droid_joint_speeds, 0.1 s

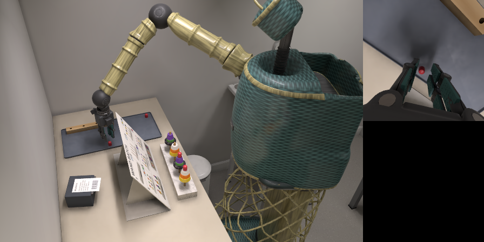R joints 117 27 28 94 -59 -45 91, 795 -237 944, 0 0 -100, -77 -64 0, 31. Torso joints 766. Base. Camera 453 1080 2058, -3 -79 -61, -100 3 1

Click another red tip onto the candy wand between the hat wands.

[-0.10, -0.03, -0.02, -0.07, 0.00, 0.06, -0.02, 0.72, 0.000, 0.000, 0.000, 0.00]
